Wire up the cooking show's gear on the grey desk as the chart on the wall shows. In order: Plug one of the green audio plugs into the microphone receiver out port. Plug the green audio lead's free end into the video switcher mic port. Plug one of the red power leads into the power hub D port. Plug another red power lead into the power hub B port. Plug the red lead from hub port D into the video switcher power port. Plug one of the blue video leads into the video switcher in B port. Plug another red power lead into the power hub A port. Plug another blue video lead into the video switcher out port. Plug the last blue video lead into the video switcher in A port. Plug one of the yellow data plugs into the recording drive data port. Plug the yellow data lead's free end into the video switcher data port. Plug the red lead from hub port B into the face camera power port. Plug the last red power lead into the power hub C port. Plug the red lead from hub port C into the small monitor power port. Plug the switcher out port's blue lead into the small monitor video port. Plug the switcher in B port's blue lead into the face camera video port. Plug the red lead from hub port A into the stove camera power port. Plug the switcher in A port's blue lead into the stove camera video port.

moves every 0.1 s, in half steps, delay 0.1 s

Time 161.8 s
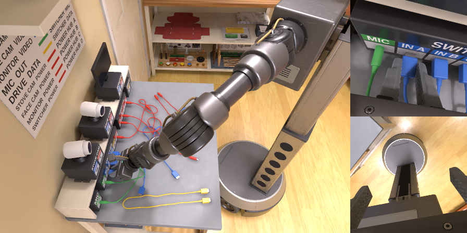C551 R587606509500600500561500579110e626537561 L431725359432573506508500600020e505619335

L476498504
L470498502
L466498503
hold
L474498502
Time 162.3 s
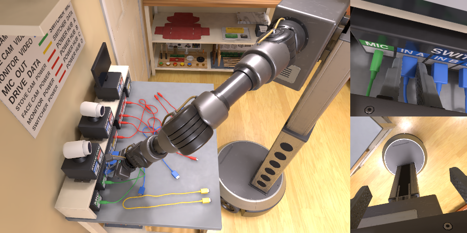C551 R587606509499600500561500579110e626537561 L429725359434575506508500600020e504620336

L484498501
L496498500
L500498500
L502498502
hold
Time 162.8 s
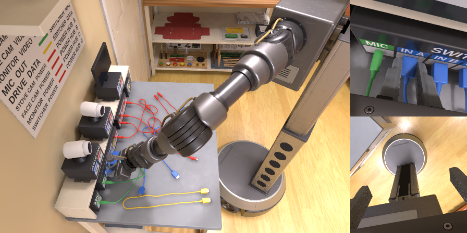C551 R586606509500600500561500579110e626537561 L429725359432573505508500600020e504619336

hold
hold
hold
L502498502502500500510
L502498502502500500509
hold
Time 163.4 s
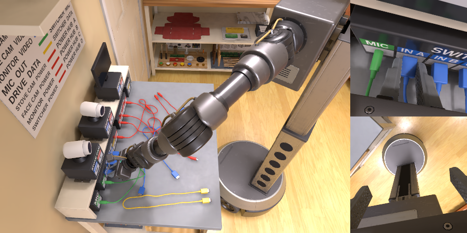C551 R586606509500600500561500579110e626537561 L429725359432573506508499600020e504620336

hold
L510494501
L524486502
L539476513500494496482
L552470526499482490500
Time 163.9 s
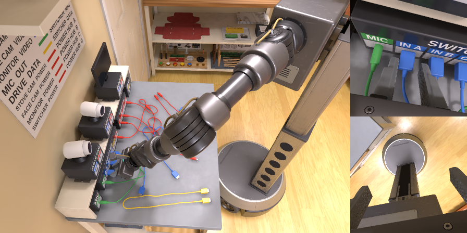C551 R586606509500600500561500579110e626537561 L432723360432573506508499600029e506618334

L560470546501470484500
L559474564502460476500
L550478574504454474500
L542482579504448474500
L536488576504446476500
